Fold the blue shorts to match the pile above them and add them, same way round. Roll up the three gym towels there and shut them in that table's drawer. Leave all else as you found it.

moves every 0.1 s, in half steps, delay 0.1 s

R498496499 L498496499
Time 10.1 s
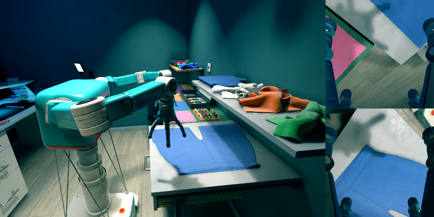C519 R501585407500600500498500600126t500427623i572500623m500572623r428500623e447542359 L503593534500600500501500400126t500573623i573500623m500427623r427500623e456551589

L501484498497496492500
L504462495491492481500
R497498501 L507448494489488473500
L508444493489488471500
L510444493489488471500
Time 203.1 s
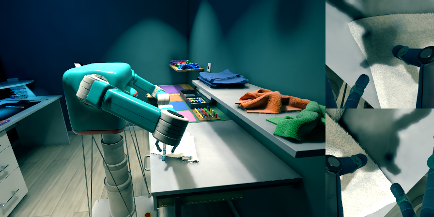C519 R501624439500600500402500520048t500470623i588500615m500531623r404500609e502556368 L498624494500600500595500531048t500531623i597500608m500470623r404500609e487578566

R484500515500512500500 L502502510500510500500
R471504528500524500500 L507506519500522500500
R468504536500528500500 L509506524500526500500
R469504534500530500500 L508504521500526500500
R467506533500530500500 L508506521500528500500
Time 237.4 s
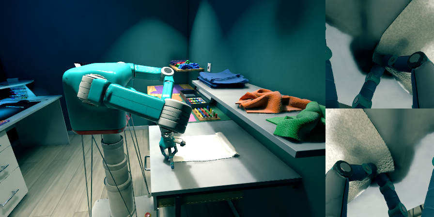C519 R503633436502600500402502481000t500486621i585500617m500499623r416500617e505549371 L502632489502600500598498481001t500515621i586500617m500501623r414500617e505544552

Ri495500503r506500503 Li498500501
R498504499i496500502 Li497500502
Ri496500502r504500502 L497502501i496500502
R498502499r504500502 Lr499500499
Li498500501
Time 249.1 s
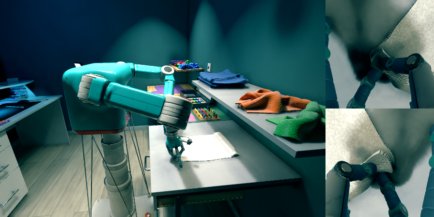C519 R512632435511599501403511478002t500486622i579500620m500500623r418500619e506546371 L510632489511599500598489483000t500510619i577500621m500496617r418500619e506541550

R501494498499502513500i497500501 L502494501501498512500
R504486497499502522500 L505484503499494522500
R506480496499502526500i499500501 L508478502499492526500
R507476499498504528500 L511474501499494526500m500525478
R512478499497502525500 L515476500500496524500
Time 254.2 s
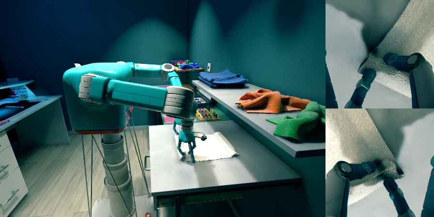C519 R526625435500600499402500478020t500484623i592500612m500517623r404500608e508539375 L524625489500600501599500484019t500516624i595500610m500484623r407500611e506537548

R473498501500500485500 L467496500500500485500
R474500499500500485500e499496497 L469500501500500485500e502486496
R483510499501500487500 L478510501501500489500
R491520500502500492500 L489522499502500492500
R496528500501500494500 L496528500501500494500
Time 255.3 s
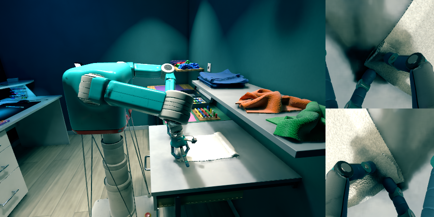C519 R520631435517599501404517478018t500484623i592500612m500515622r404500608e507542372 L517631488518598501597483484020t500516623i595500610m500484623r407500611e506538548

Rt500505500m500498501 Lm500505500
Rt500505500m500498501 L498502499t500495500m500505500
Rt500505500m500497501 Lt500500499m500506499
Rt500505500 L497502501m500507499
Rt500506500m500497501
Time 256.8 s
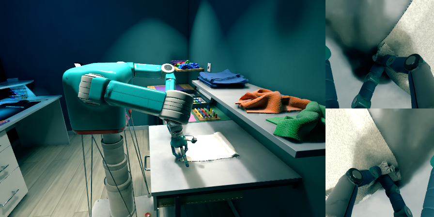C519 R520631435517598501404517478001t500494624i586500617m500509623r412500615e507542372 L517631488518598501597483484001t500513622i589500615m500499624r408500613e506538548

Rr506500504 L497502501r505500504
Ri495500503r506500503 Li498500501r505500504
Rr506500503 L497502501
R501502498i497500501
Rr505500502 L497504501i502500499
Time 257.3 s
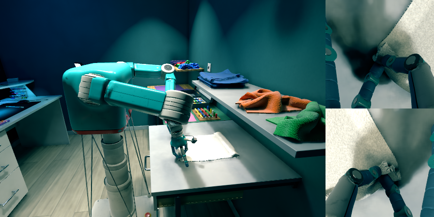C519 R520631435517598501404517478001t500494624i580500620m500509623r421500620e507542372 L517631488518598501597483484001t500513622i582500619m500499624r414500617e506538548

Ri498500501
Ri497500501
hold
hold
R504494497498500514500
R508490497498502528500
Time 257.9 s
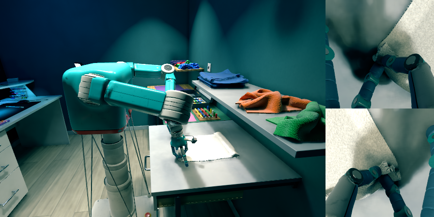C519 R520631435517598501404517478001t500494624i576500622m500509623r424500621e507542372 L517631488518598501597482484001t500513622i584500618m500499624r415500617e506538548

R510486498498502532500
R510484498498500532500
R513488500499500530500
R518496500499500530500
R518500500500500533500t500529476
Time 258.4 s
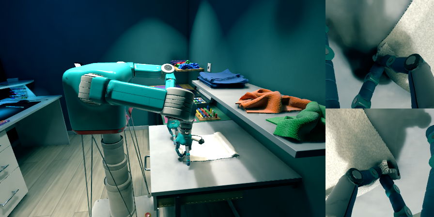C519 R522628435489599499403489478001t500494623i576500622m500509623r425500622e508541375 L517631488518598501597482484001t500513622i585500618m500499624r415500617e506538548

R515500500499500530500
R508498502500500518500
hold
hold
hold
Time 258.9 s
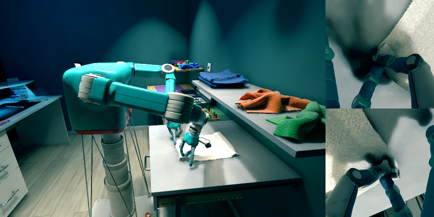C519 R525628435469595499407469478001t500495623i576500622m500509623r425500622e509545379 L517631488518598501597482484001t500513622i585500618m500499624r415500617e506538548

R503496499500500496500m500462464
R507496499499500493500t500520484i505500498m500470476r495500498
R507496499498500490500t500502495i514500492m500491492r489500494
R506496501499500488500t500489499i516500491m500507499r485500491
R509498500500500482500t500487500i515500490m500511500
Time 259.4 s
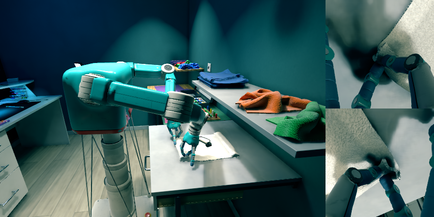C519 R526628435473596499406474478002t500493623i581500619m500509623r420500620e509544379 L517631488518598501597482484001t500513622i585500618m500499624r415500617e506538548

R509500500500500476500t500487501i509500493m500513502r491500494
R509500500502500472500t500495501m500507502r494500495e499480488
R506496501502500472500i502500498m500502501r495500496
R499482502502500477500i503500497
R489472499502500481500t500501500m500499500
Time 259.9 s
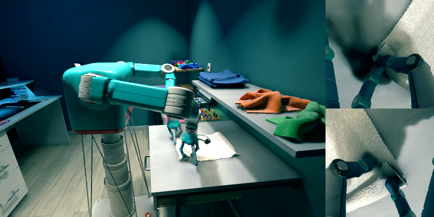C519 R529628435495600499403495478026t500480623i594500611m500520623r406500610e509540376 L517631488518598501597483484001t500513622i585500618m500499624r415500618e506538548

R474478499501500483500r499500499
R461490499499500484500
R456496499499500484500i502500498
R458498500500500485500
R469510501501500487500
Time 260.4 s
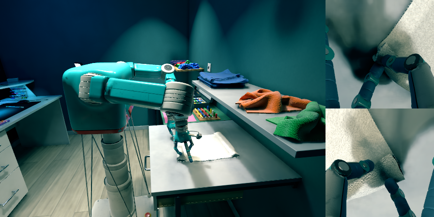C519 R522624435512599500403512478024t500481623i594500610m500519623r404500608e508536373 L517631488518598501597483484001t500513622i585500618m500499624r415500618e506538548

R482520500500500491500
R491514500500500496500
hold
hold
R500498500
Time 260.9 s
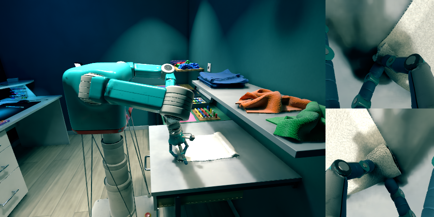C519 R518628435519598500404519478024t500481623i594500611m500519623r404500608e507539372 L517631488518598501597482484001t500513622i585500618m500499624r415500618e506538548

R498500499
R491504500500500504500
R487508500501500507500
R490512502
R496516500499500502500
R498510499
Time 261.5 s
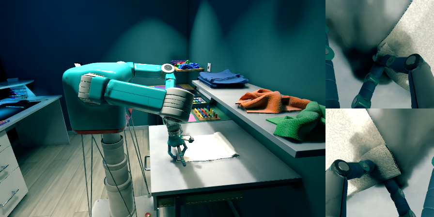C519 R516630435516599501404516478024t500481623i594500611m500519623r404500608e507541372 L517631488518598501597482484001t500513622i585500618m500499624r415500618e506538548

hold
hold
Rt500504500m500496500
R500500500t500505500m500495500
Rt500505500m500495500
Rt500505500m500495500
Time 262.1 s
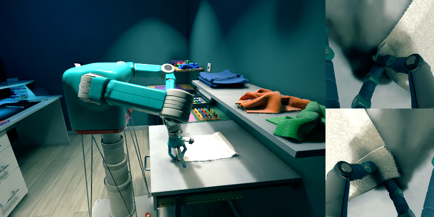C519 R516632435516599500404515478018t500485623i594500611m500516623r404500608e507542373 L517631488518598501597482484001t500513622i585500618m500499624r415500618e506538548

R500500500t500505500m500494500
R500502500t500506500m500494500
Rt500506499m500493499
Rt500501499m500492499
Rm500492499
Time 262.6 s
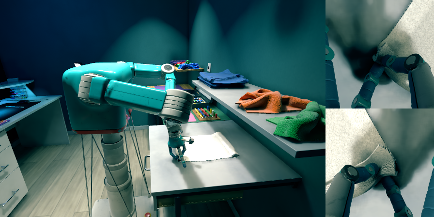C519 R516632435516599500404516478008t500489624i594500611m500510624r404500608e507542373 L517631488518598501597482484001t500513622i585500618m500499624r415500618e506538548

Rm500492500
Rm500491500
Rt500503499m500491499
Rt500515492i501500499m500480485r502500502
R501502498t500526483i499500501m500468469r504500503
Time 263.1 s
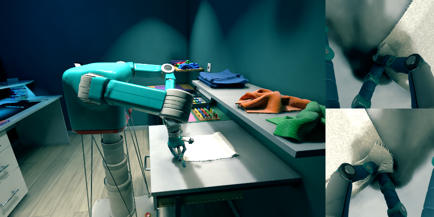C519 R516631435516599500404515478004t500485625i594500611m500503626r404500608e507542373 L517631488518598501597482484001t500513622i585500618m500499624r415500618e506538548

Rt500532476i496500503m500463456r505500504
Rt500529478i495500504m500462458r505500504
Ri495500504r505500504
R498502499i495500504r505500504
Rr506500504
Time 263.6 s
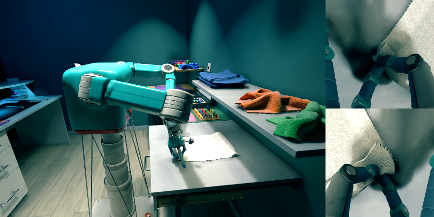C519 R516632435516599500404515478001t500490623i588500615m500504624r411500614e507542373 L517631488518598501597482484001t500513622i585500618m500499624r415500618e506538548

Rr506500504
R501502498r506500503
Rr506500503
Rr506500503
hold
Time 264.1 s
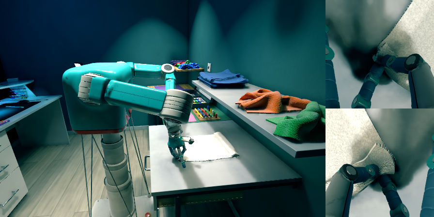C519 R516632435516599500404516478001t500490623i585500617m500504624r419500619e507542373 L517631488518598501597482484001t500513622i585500618m500499624r415500618e506538548

Rr504500502
R498500499r503500502 L496502500
R495494497500502504500 L490496502499500506500
R490486498500504509500m500462459 L484490501499502511500
R487482499500506509500 L482486500500502513500
R489480499499506511500 L484482501500502515500
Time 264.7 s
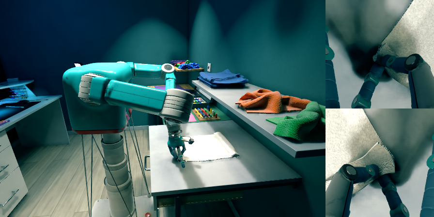C519 R515631435513599500403512480001t500490623i585500617m500504624r424500622e507541372 L515631488514599500598486484001t500513622i585500618m500499624r415500618e506538549

R494480499498502519500 L490482502500500520500
R498480499499500526500 L496482503501500527500
R500482500500498529500 L497482501499498530500
R499484497499498530500 L496484500499498530500
R498484499499498530500 L495484502500498529500
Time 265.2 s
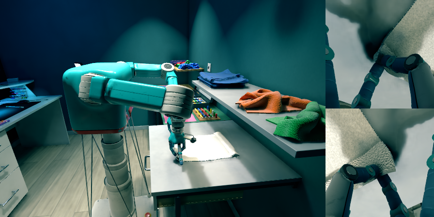C519 R513626435493600500402493482001t500490622i585500617m500504625r424500622e508538372 L512626489493600500598507484000t500512622i585500618m500499624r415500618e506537551

R500484500501500531500 L497484501499500530500
R507490499500500533500 L506490501500500533500
R513498500499500535500 L515498500501500536500
R518502500498500537500 L517502501501500536500
R518502500499500535500 L517504501500500533500
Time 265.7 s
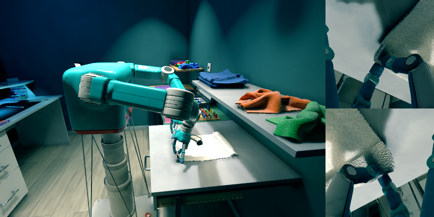C519 R514624434463593499409464481001t500491622i585500617m500505625r424500622e508542375 L513624489462593500592537485000t500512622i585500618m500498624r415500618e506543549

R515506500501500527500t500526480 L515506500499500526500
R513512500500500520500 L515510500500500520500
R513514500499500517500 L515514500500500515500t500475482
R513512501499500513500 L513512500500500513500
R506506501499500506500 L507506499
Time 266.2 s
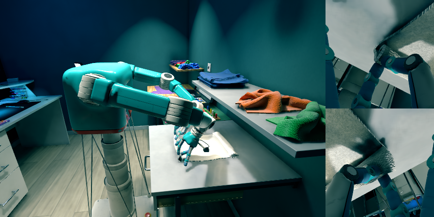C519 R518626434441581499421442481000t500491622i585500617m500505625r424500622e509550385 L517626489441581499580558484000t500511621i585500618m500498624r415500618e504553539

hold
hold
L497498501
L499498502500500500500
hold
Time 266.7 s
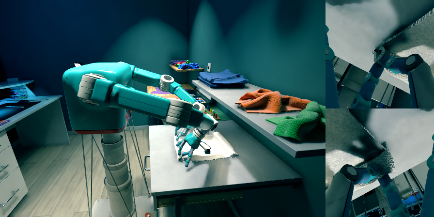C519 R519627434439579499423439481000t500491622i585500617m500505625r424500622e509552387 L518627489438579499578561484000t500511621i585500618m500498624r415500618e504555535

L498498499
hold
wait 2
R506498501501498494500 L507498499499500493500
R515498500501498487500e504486500 L516496499500500487500
R520498500500500485500 L520496500500500482500
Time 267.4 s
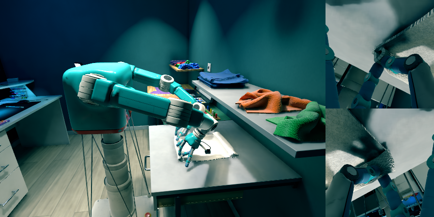C519 R520627434440580499422441481000t500491622i585500617m500505625r424500622e509552387 L519627489440580499579560484000t500511621i585500618m500498624r415500618e504554536

R518498500500500487500 L518498500499500484500
R511498501500500491500 L511498501500500491500
hold
hold
hold
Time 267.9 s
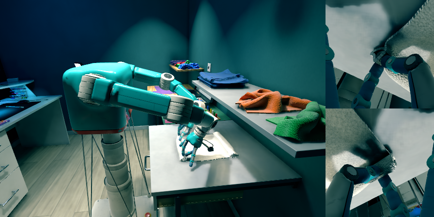C519 R524627435448585499416449481000t500491622i585500617m500505625r424500622e510549386 L523627489448585499584551484000t500511621i585500618m500498624r415500618e504552537

hold
R501498498502500492500t500523483i501500500m500464464r498500499 L503496499502500492500t500477484i501500499m500534465r499500499
R505498498500500485500t500512492i505500496m500479482r490500495 L506496501500500485500t500487493i504500497m500518483r495500496
R507496499501498483500t500498499m500501495r487500492 L508496502500502482500t500499500i510500492m500495496r494500495
R507494499500498482500t500493502i510500492m500510499r484500489 L508496502500502482500t500505502m500487499r492500494
R510494498496498476500t500491503i510500492m500510499r488500491 L511496501504502478500t500507503i508500494m500488500r492500493
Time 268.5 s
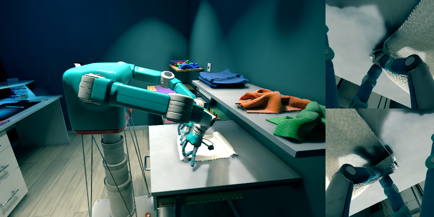C519 R526628434457590499412458480004t500491621i586500616m500508623r415500617e510547384 L525627489458591499589542483003t500510621i587500616m500494622r411500614e505549540

R513494501495498469500t500493502m500510500r491500493 L512494499508502468500m500489501r494500495
R513494501494500466500t500498500m500504500e504466495 L512494499510500465500t500502501m500496501
R511494501492500465500m500501501 L512494499509500467500i503500497
R511496501492498465500t500501500 L512494499509502467500i503500497
R509496500494496466500 L511494501509504467500i503500497m500501500
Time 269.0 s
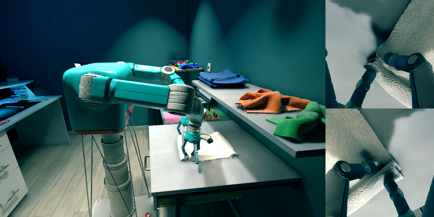C519 R530627434486599492403485480020t500484623i596500609m500517623r403500608e510539382 L529627489486599507598515484020t500516624i593500611m500483623r404500608e507541542

R509496500494496466500m500499500 L509496500507504466500t500499499
R508496502495498469500 L507496499505502469500e502470486
R505496503498498481500 L503496499504502482500
hold
R498498499
